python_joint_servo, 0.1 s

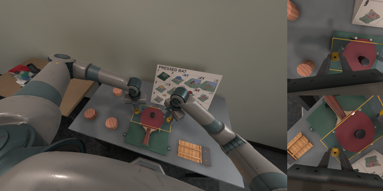R joints 39 18 -58 115 47 -115 119, 466 -56 910, 0 0 -100, 74 68 0, 35. L joints 75 41 -104 121 67 -76 -80, 467 176 910, 0 0 -100, 27 -96 0, 35. Torso joints 841. Base. Camera 126 22 1564, 59 18 -79, 29 -96 0
right.servo_j([0.676, 0.319, -1.011, 2.002, 0.815, -2.007, 2.085])
right.gripper.move(0.035)
left.servo_j([1.306, 0.711, -1.814, 2.107, 1.174, -1.326, -1.399])
left.gripper.move(0.035)
torso.move(0.841)
base.move(0.000, 0.000, 0.000)

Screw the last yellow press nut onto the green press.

right.servo_j([0.643, 0.294, -0.970, 1.993, 0.772, -2.043, 2.704])
right.gripper.move(0.032)
left.servo_j([1.371, 0.696, -1.902, 2.105, 1.189, -1.266, -2.021])
left.gripper.move(0.032)
